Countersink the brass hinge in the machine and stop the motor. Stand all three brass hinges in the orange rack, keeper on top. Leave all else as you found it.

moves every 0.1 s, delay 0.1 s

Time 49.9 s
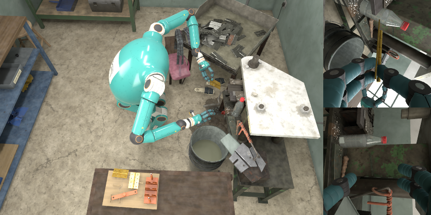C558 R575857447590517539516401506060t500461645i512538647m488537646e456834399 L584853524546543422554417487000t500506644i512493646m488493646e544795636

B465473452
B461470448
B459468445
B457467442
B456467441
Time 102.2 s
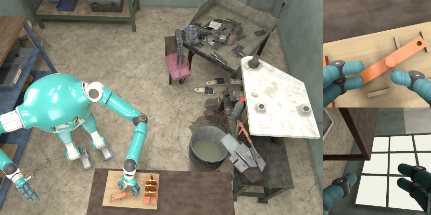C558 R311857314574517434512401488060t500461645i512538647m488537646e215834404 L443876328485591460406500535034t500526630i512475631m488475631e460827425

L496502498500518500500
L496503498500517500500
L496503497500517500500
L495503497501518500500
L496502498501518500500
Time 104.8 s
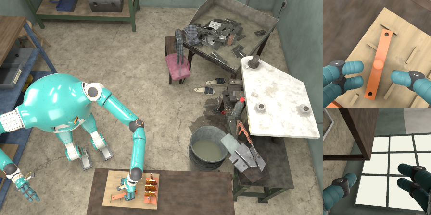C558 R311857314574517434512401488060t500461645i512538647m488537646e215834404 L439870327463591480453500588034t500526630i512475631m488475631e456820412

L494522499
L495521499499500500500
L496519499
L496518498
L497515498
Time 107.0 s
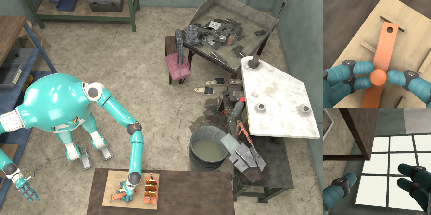C558 R311857314574517434512401488060t500461645i512538647m488537646e215834404 L435885325462590480453500588016t500521630i512488631m488486631e451827411

Lt500495498i500502499m500504499
Lt500489495i500505496m500509496
Lt500488494i500507495m500510496
Lt500488493i500509494m500510494
Lt500489494m500510495
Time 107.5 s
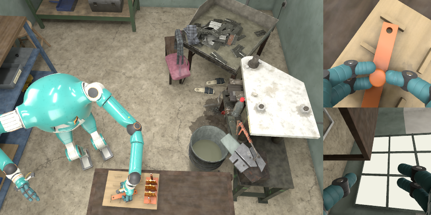C558 R311857314574517434512401488060t500461645i512538647m488537646e215834404 L435885326462590480453500588012t500518629i512490630m488487630e451827411

Lt500488494i500509495m500511495
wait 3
L500481500
L500463500
L500455499t500487493i500510494m500513493
L502458501501498500500t500485491i500511493m500515492e510480500
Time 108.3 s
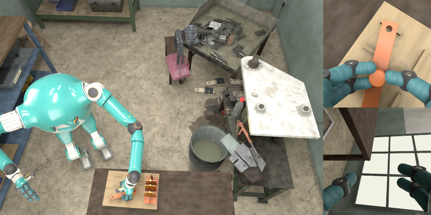C558 R311857314574517434512401488060t500461645i512538647m488537646e215834404 L435877325462590480453501588011t500517629i512491630m488487631e453824412

L509460502501491499500t500484490i500512492m500516491e513480505
L517464504501484499500
L524474505501477499500
L528484505501473499500
L528490505501471499500
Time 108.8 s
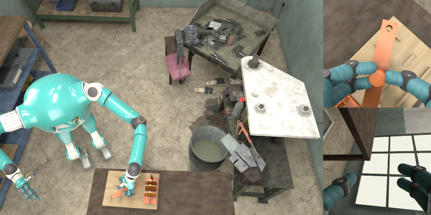C558 R311857314574517434512401488060t500461645i512538647m488537646e215834404 L442858327470591473434500575010t500517629i512491630m488488631e460816416

L528490505501471499500
L529490506501471499500
L529490505501471499500
L528490505501471499500
L527490505501472499500e505491506
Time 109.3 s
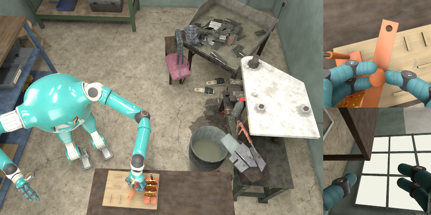C558 R311857314574517434512401488060t500461645i512538647m488537646e215834404 L458853329490593464404501529010t500517629i512491630m488488631e465813424

L526491505501474498500e504491503
L522492503501477498500e502493501
L512495502500487499500
L504498501500496500500
hold
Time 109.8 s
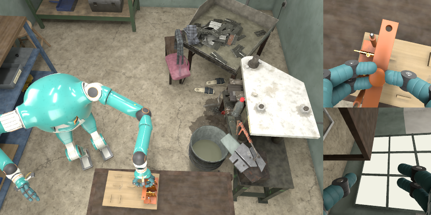C558 R311857314574517434512401488060t500461645i512538647m488537646e215834404 L471849331508593464401503487010t500517629i512491630m488488631e467809425

L499499500
Lt500484491i500511494m500516490
hold
L504501501502500500500
L513504502506500501500
L516506502507500501500
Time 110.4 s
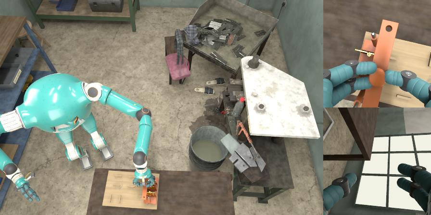C558 R311857314574517434512401488060t500461645i512538647m488537646e215834404 L472849332508593465401503487010t500517629i512491630m488488631e466809425

L512508501505500501500
L506510501
L502512501
L500514500
L499514500
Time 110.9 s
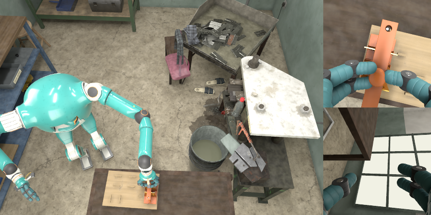C558 R311857314574517434512401488060t500461645i512538647m488537646e215834404 L477854333506596472401503487010t500517629i512491630m488488631e465810422

L500510501
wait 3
L500503500t500492496i500506497m500509495
L500502500t500500501i500501500m500501500
Lt500501500i500499500m500499500
Lt500502500i500497500m500498500
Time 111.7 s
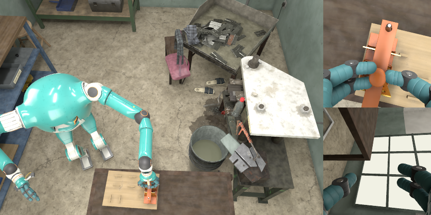C558 R311857314574517434512401488060t500461645i512538647m488537646e215834404 L477858333506596472401503487012t500518630i512491630m488487631e465812422

Lt500503499i500496500m500497500
Lt500507500i500488500m500492500
Lt500512500i500484500m500487500
Lt500506500i500487500m500490500
Lt500502500i500494500m500495500
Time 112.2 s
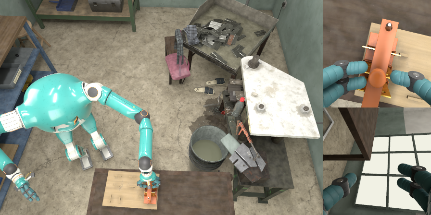C558 R311857314574517434512401488060t500461645i512538647m488537646e215834404 L477859333506596472401503487034t500528630i512477631m488476631e464812422

hold
Lt500499500
hold
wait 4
L499492503
L498479506
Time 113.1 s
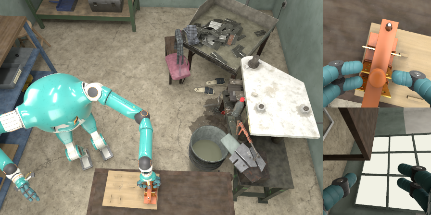C558 R311857314574517434512401488060t500461645i512538647m488537646e215834404 L477858333506596472401503487036t500527629i512474631m488474631e464812422

L496469508
L491464509
L486460509e506481504
L480457509
L480459508
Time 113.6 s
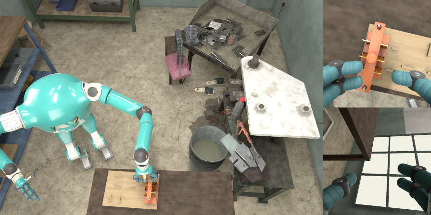C558 R311857314574517434512401488060t500461645i512538647m488537646e215834404 L472839337507596472401503487036t500527629i512474631m488474631e467805425

L484467506
L490479503
L495492501
L499499500
hold
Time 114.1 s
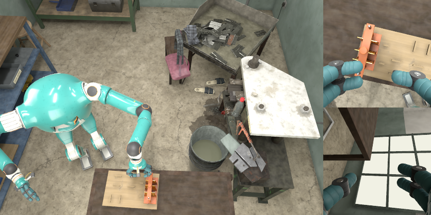C558 R311857314574517434512401488060t500461645i512538647m488537646e215834404 L465827340506596472401503487036t500527629i512474631m488474631e468799424

hold
hold
hold
hold
hold
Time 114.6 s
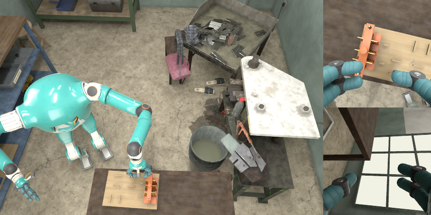C558 R311857314574517434512401488060t500461645i512538647m488537646e215834404 L466827340506596472401503487036t500527629i512474631m488474631e468799424

hold
hold
hold
hold
hold
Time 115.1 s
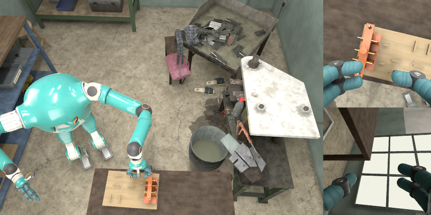C558 R311857314574517434512401488060t500461645i512538647m488537646e215834404 L466827340506596472401503487036t500527629i512474631m488474631e468799424

done
